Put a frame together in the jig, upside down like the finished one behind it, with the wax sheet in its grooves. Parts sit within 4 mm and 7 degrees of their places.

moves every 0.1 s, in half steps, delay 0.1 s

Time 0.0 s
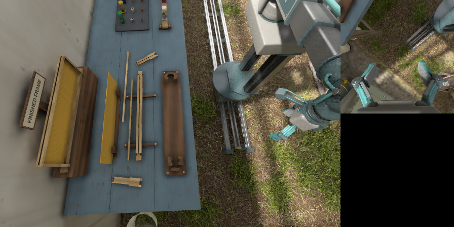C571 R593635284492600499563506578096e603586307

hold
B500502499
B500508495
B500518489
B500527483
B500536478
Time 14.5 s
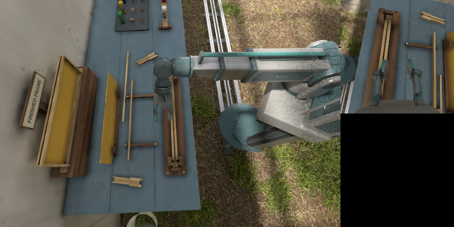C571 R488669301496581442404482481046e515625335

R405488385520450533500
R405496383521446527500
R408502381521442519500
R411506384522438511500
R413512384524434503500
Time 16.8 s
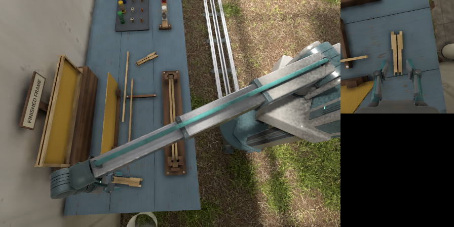C571 R440684236542591496490500401046e438632249

R502516500
R506532500
R508544500
R508544500
R506534500
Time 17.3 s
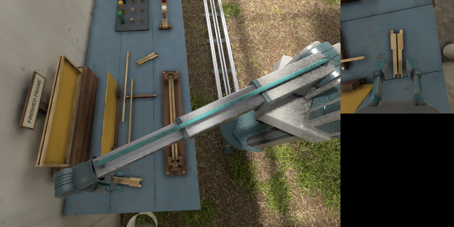C571 R440688236542591496490500401046e439636249

R504522500
hold
hold
R500500500500500500460
R500500500500500500460
R500500500500500500460
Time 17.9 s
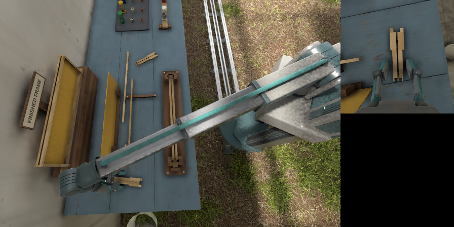C571 R441692236542591496490500401046e440640249

R500500500500500500460
R500500500500500500466
hold
hold
hold
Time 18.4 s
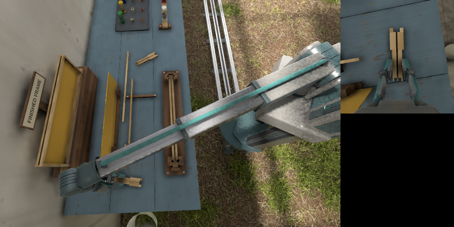C571 R441692236542591496490500401025e440640249

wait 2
R500480500
R504456506
R513428525506504504500
R524412549512510511500
R534412578521518519500
R543416598529526527500
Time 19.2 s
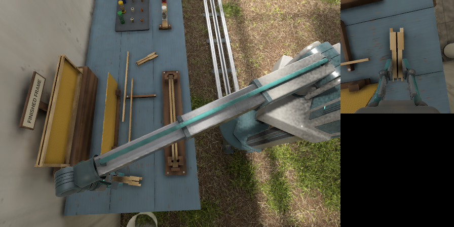C571 R442683239540591497488502401025e442632251

R551430611535532532500
R553438617538534536500
R554446621538534536500
R554450625540534538500
R556456627540534538500
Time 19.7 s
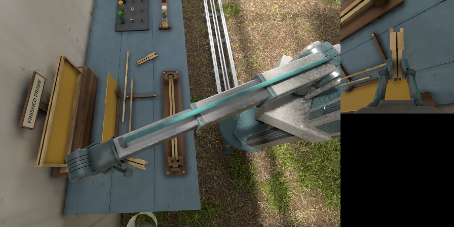C571 R452669260522597512466518408025e462616263

R558460627540536538500
R558462629540536536500
R558464629540536536500
R558466631540534536500
R560468629540534536500
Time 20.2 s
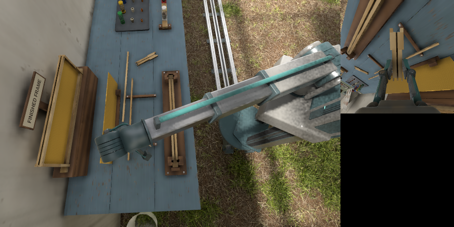C571 R463661285503594535440529426025e484611275

R560470631540534536500
R560472631540536538500
R560476631540536538500
R562478631540534538500
R562478629540534536500
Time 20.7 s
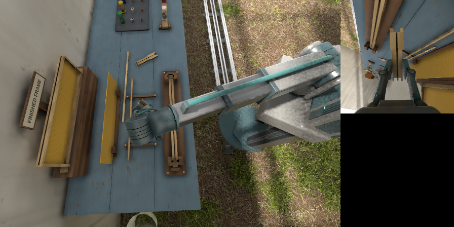C571 R475655311492580559417528451025e502613286

R562480631540534536500
R562482631540536536500
R562486631540536536500
R564490631538534534500
R562494629535530532500
